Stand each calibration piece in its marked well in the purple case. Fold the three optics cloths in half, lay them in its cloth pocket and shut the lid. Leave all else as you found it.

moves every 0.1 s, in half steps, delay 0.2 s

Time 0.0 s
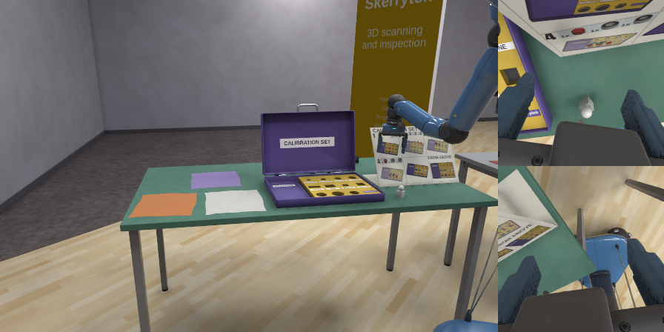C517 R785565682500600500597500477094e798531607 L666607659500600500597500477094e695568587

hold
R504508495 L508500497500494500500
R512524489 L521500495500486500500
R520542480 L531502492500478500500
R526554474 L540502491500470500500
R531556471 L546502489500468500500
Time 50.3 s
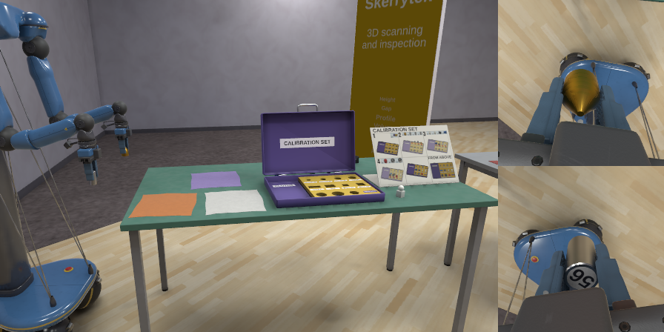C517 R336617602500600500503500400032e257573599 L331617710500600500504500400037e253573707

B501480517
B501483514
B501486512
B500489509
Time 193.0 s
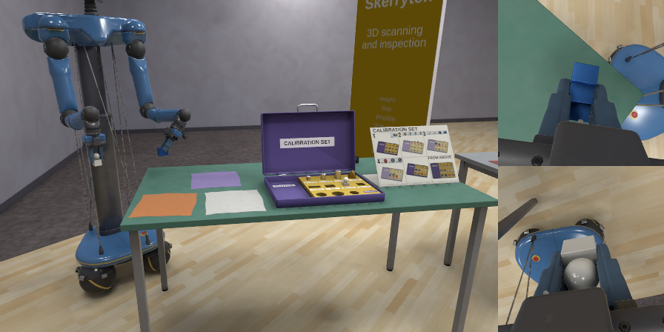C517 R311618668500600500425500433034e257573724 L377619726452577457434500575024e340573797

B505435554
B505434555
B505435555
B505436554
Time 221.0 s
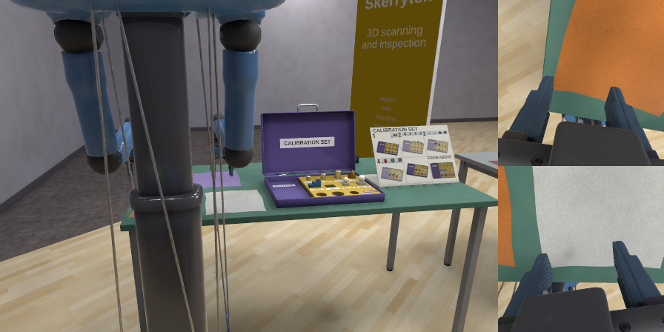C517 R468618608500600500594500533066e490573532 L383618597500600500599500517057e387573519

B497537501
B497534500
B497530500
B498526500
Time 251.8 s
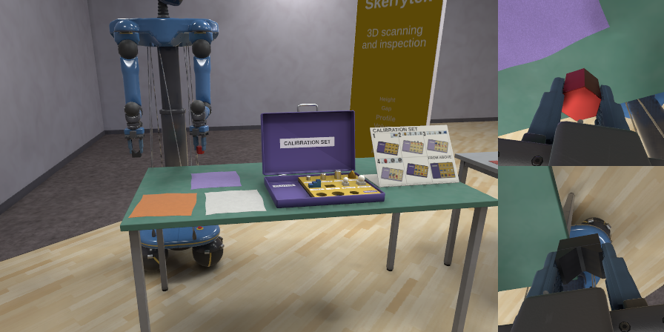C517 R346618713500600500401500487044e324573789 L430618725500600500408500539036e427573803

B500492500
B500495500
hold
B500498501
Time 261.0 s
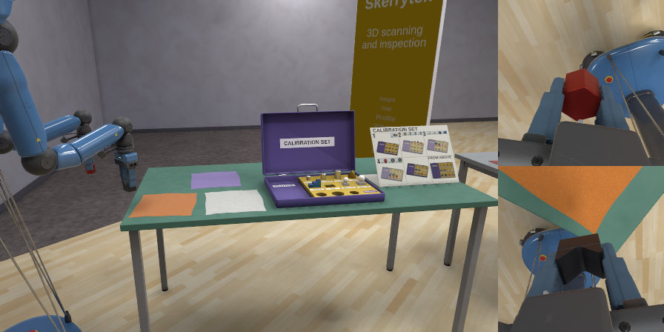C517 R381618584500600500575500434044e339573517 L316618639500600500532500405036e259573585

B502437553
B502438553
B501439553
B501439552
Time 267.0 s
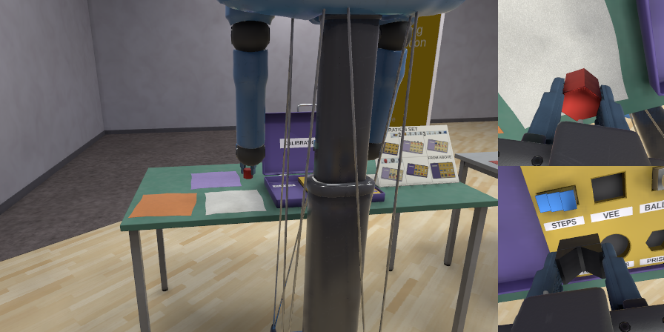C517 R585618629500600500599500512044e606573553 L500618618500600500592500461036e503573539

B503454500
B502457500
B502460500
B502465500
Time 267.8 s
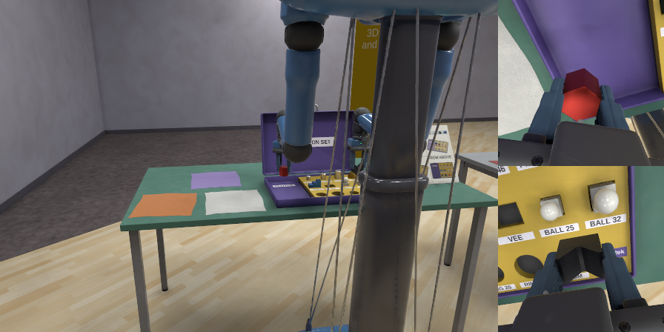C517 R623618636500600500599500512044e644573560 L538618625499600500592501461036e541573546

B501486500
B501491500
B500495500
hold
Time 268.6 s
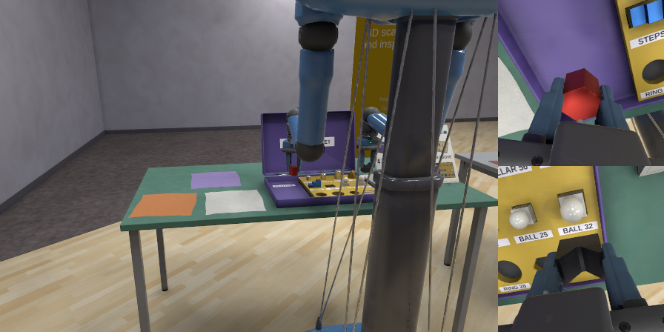C517 R632618638500600500599500512044e654573562 L548618627500600500592500461036e550573548

R497498500
R480498500
R460498502
R441498503
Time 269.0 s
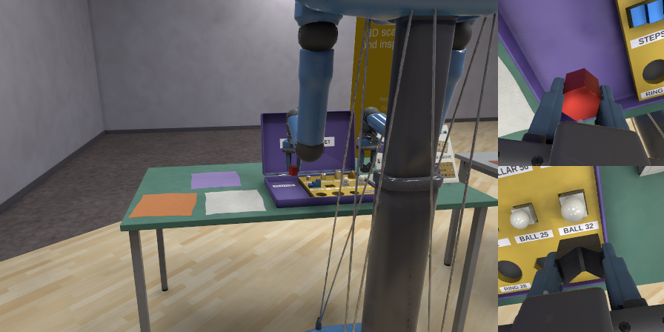C517 R632618638500600500599500512044e654573562 L548618627500600500592500461036e550573548

R428500502
R424500503
R424500503
R425500502500498503500
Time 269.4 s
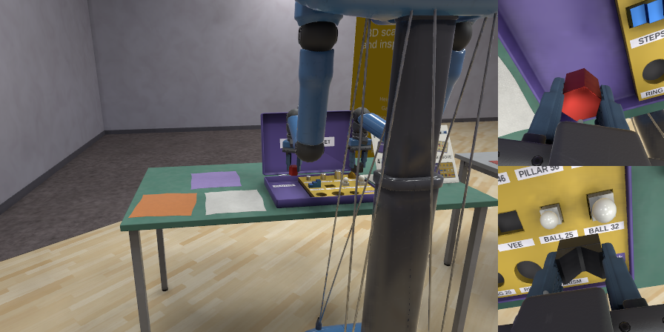C517 R619619639501600500599499512044e650572566 L548618627500600500592500461036e550573548

R426502503
R430510506
R439518507500500500500
R459522507
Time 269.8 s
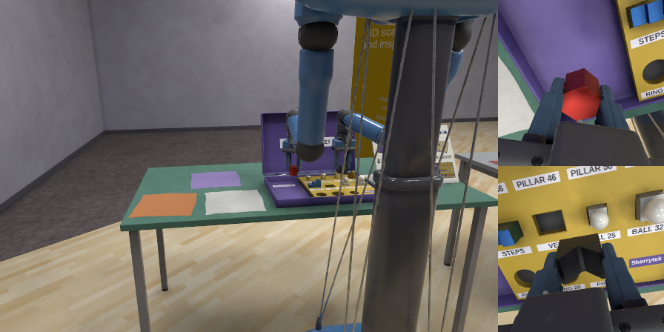C517 R603620640500600500599500513044e644570572 L548618627500600500592500461036e550573548

R477522506
R491512504
R500502500
hold
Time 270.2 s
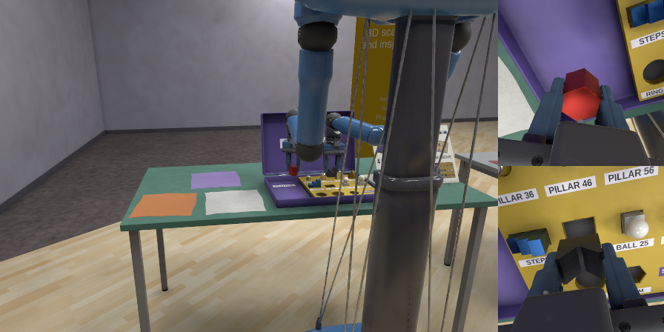C517 R592625642500600500599500513044e638568576 L547618627500600500592500461036e550573548

hold
hold
hold
R500514500
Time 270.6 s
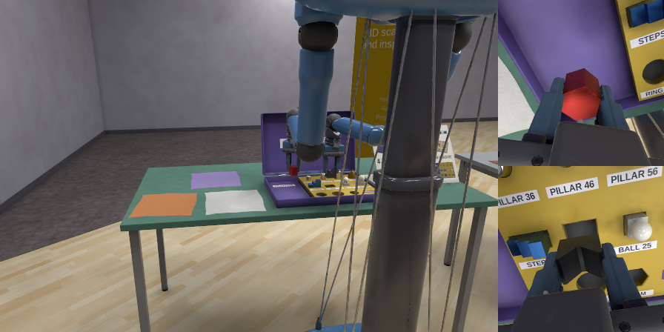C517 R592626642500600500599500513044e638568576 L548618627500600500592500461036e550573548

R500530500
R502536499
R502532499
R502520499
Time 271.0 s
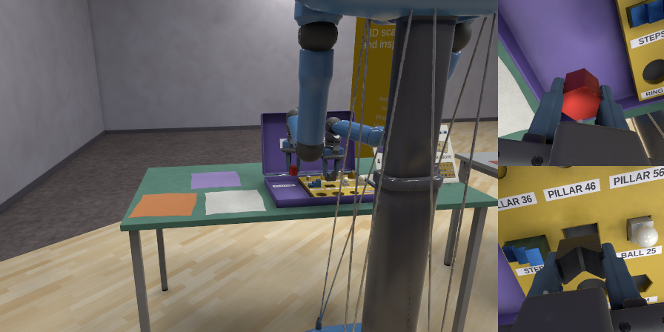C517 R592631642500600500599500513044e638568576 L548618627500600500592500461036e550573548

hold
hold
hold
hold
hold
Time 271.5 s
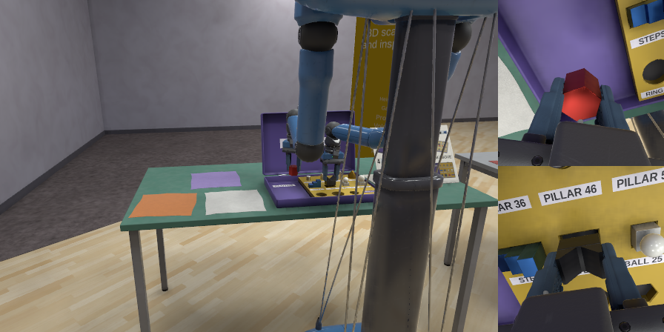C517 R593635642500600500599500513044e638568577 L548618627500600500592500461036e550573548

R500498500
R500502500500498500500
R500506500
R500506500
R500506500
R500506497
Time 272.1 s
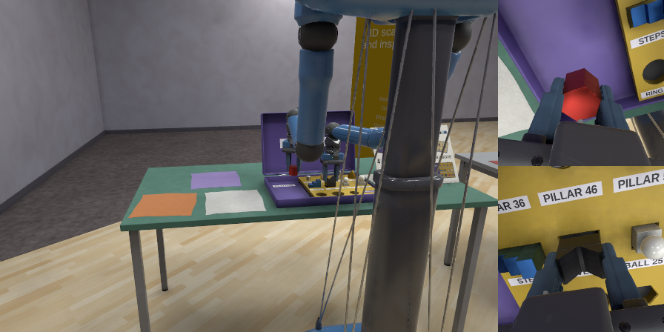C517 R593636642500600500599500514044e638568577 L548618627500600500592500461036e550573548

R500506497
R500506500
R500504500
R500504500
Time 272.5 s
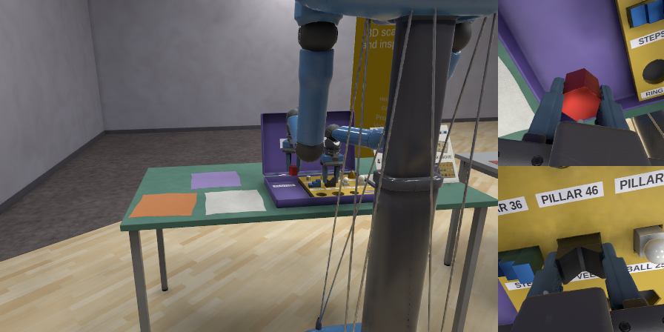C517 R593638642500600500599500514044e638568577 L548618627500600500592500461036e550573548

R500506500
R500506500
R502506499502500499500
R502506499
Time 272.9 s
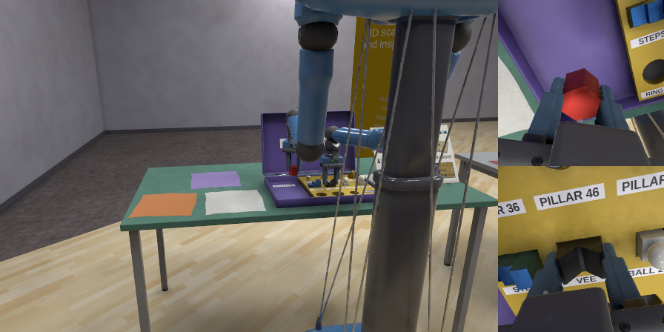C517 R593640642500600500599500514044e638567577 L548618627500600500592500461036e550573548

R500496500
hold
R500498500
hold
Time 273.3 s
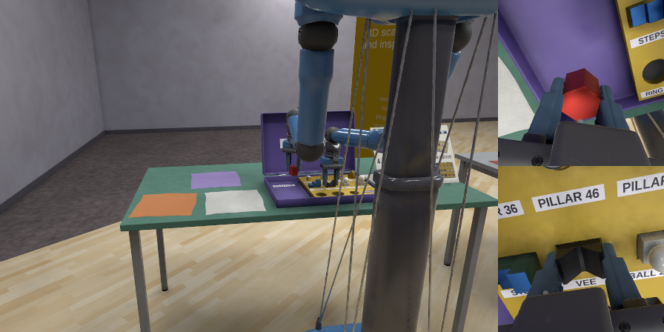C517 R593641642500600500599500514044e637567577 L548618627500600500592500461036e550573548

hold
hold
R499500498500500500510
R499500498500500500507
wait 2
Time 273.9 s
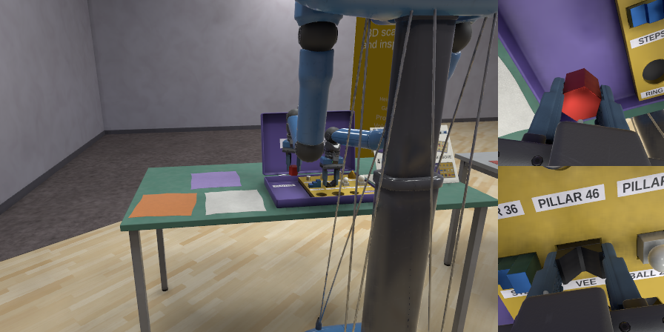C517 R593641642500600500599500514044e637567577 L548618627500600500592500461036e550573548

hold
R502498499
hold
hold
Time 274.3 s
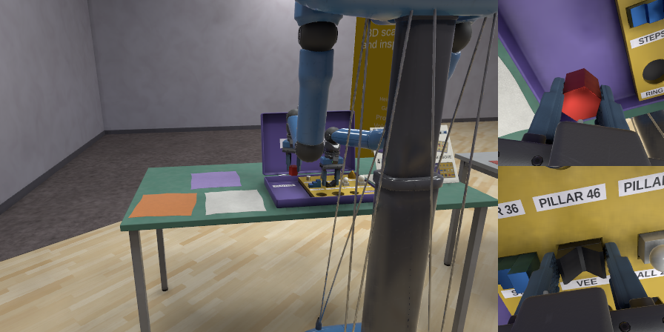C517 R592641642500600500599500514051e637567577 L548618627500600500592500461036e550573548

hold
hold
R500474500
R502446499
R507430500
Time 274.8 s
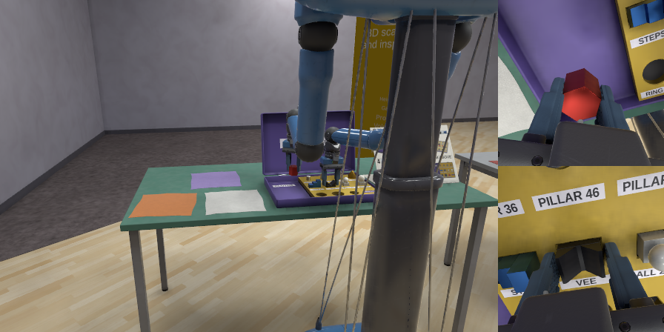C517 R593641642500600500599500514051e638567577 L548618627500600500592500461036e550573548

R519428499498502501504
R550446498
R578472499500500500507 L504498499
R594486497 L525500497
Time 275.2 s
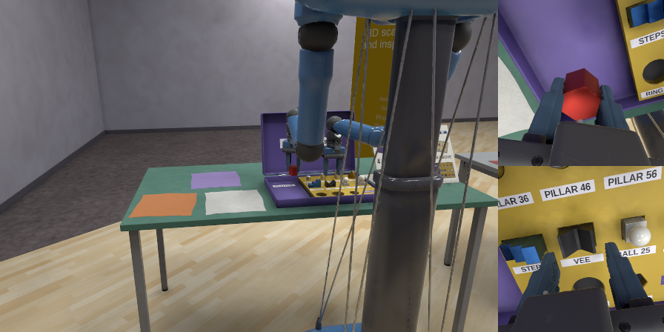C517 R595627642500600500599500513051e639568575 L548618627500600500592500461036e550573548

R599490498499500498509 L547502494
R599492498 L567504491
R599492498 L581504489
R598490499 L587506487
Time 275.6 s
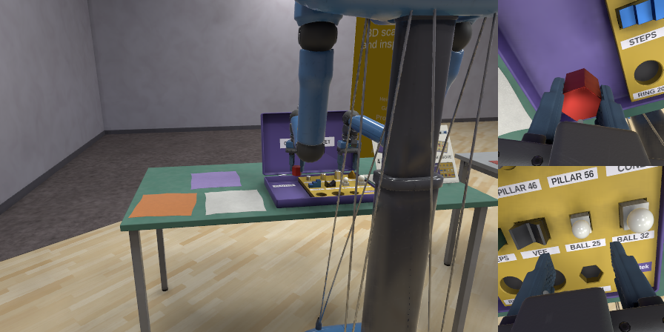C517 R614622642499600500599501513061e648571569 L553618626499600500592501461036e551573547

R598490499499500498504 L588506489
R592492498 L588506489499498498500
R583492500 L588504489
R566494500 L588504489
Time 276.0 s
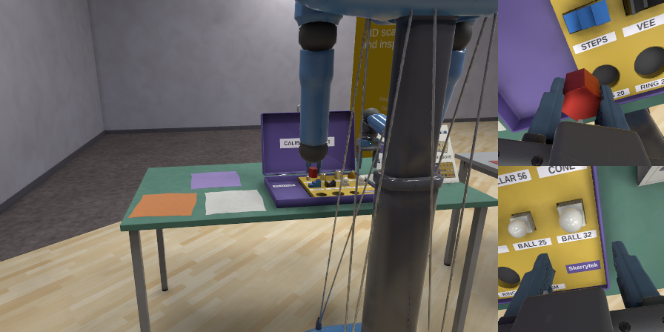C517 R636620641499600500599501513065e654573564 L572620624499600500592501461036e554574547

R549496500 L588504489
R526496499 L588506489
R507498500 L586506490
L579512493
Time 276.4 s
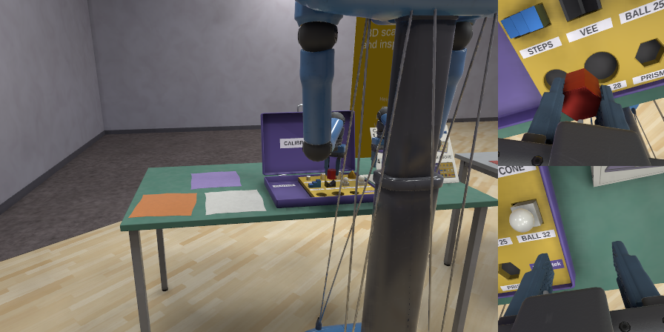C517 R651618641500600500599500513065e657573562 L591621621499600500592501462036e558573549

L570516499
L556518502
L538516502
L520508500
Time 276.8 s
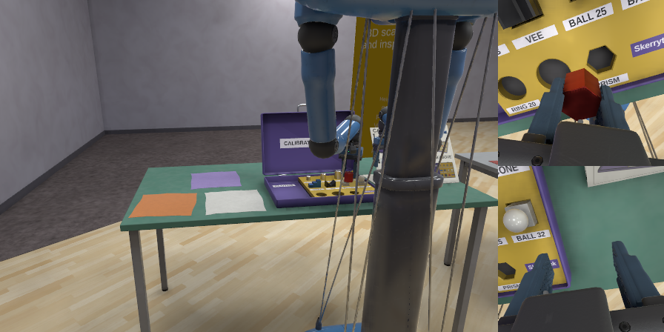C517 R652618641500600500599500513065e657573562 L609624619499600500592501462036e564571554

hold
L500498500
hold
L500502500
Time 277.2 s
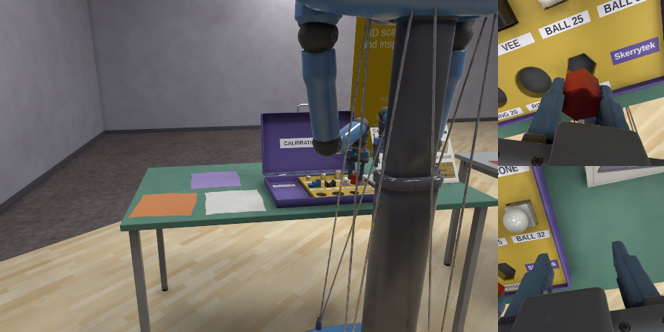C517 R652618641500600500599500513065e657573563 L614627620500600500592500462036e567570556

L500516500502498499500
L500530500
L500538500
L500534500
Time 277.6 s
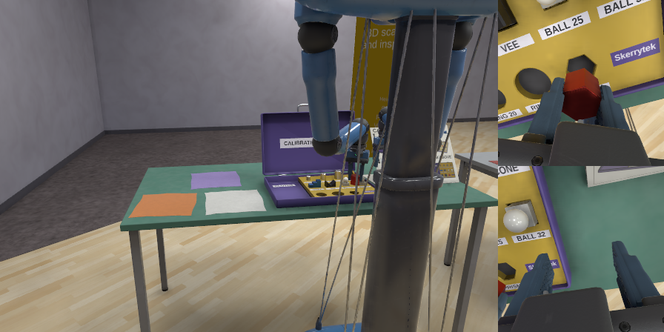C517 R652618641500600500599500513065e657573563 L614628620500600500593500462036e567570555

L499520498
hold
hold
hold
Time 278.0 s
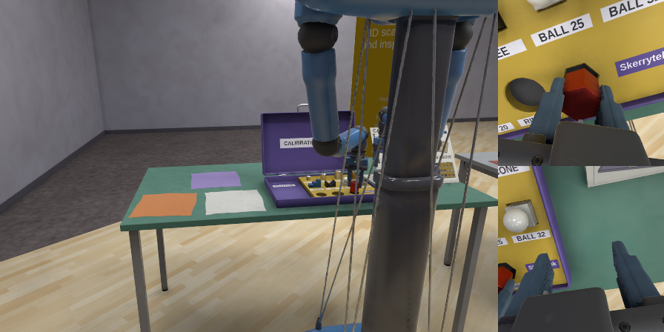C517 R652618641500600500599500513065e657573563 L614635620500600500593500462036e567570555

L500500500
L500504500
L500508500
L502508499
L502506499
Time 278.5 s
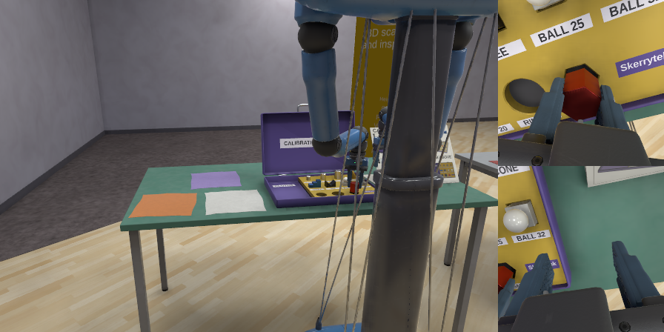C517 R652618641500600500599500513065e657573563 L614636620500600500593500462036e567570555

L500506500
L500508500
L500508500
L500506500
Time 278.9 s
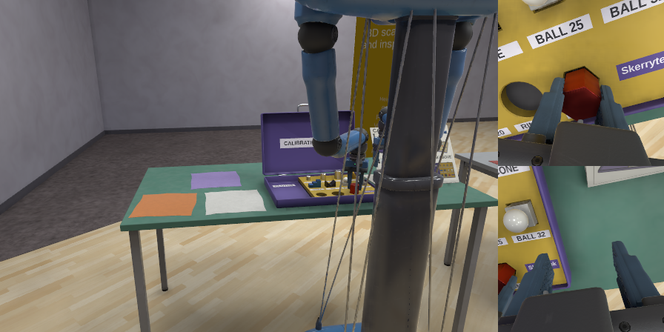C517 R652618641500600500599500513065e657573563 L614638620500600500593500462036e567570556

L500506500
L500508500
L500508500
L500506500
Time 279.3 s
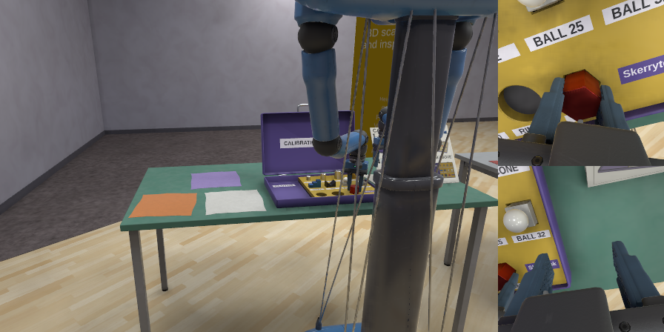C517 R652618641500600500599500513065e657573563 L614640620500600500593500462036e567570556

L502506499498500501500
L502506499
hold
L500500500
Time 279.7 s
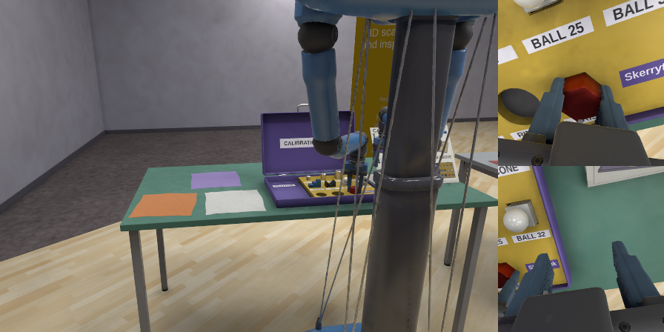C517 R652618641500600500599500513065e657573563 L615641620500600500593500462036e568570557

hold
hold
hold
hold
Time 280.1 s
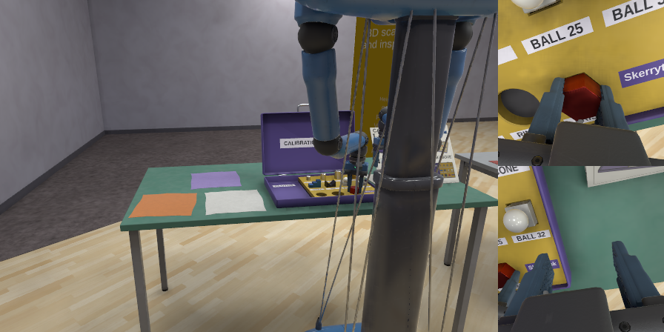C517 R652618641500600500599500513065e657573562 L615641620500600500593500462036e568570557

hold
L499500498500500500510
hold
hold
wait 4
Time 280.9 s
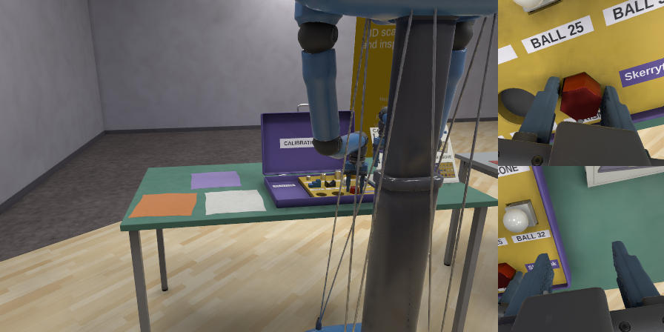C517 R652618641500600500599500513065e657573563 L614641620500600500593500462046e567570556

hold
L500474500
L497448500500500500506
L481440501500498500500
L461444503500492500509
L435462505500486500500
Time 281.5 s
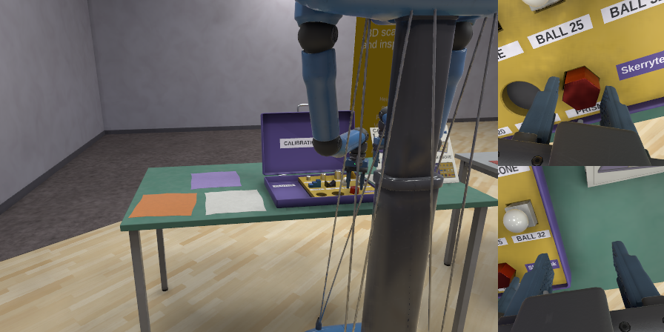C517 R652618641500600500599500513065e657573563 L614636620500600500593500462046e567570556

L413478505500482500504
L403486505500480500500
L403486508500480500503
L403486508498480501500
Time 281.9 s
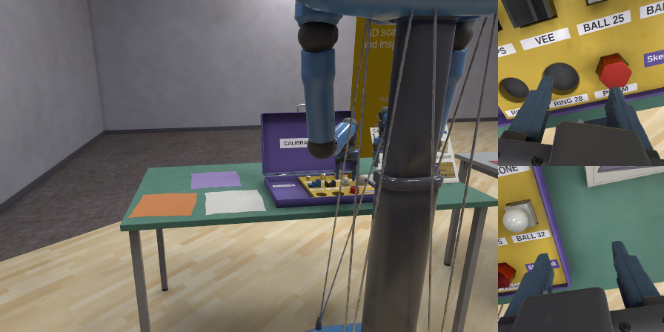C517 R652618641500600500599500513065e657573563 L601627621501600500596500471058e561572552

L405486509500480503504
L405488509500480503500
L404488510501480502503
L403486508501480502500
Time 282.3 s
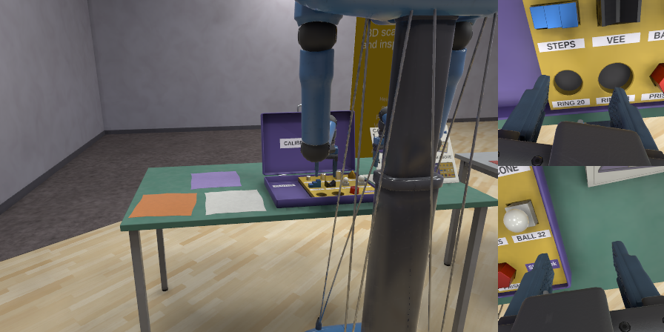C517 R652618641500600500599500513065e657573563 L579623623501600500599499486065e555573547

L404486507498480501503
L410488508498480501500
L419488506501482502500
L435490505501486502500
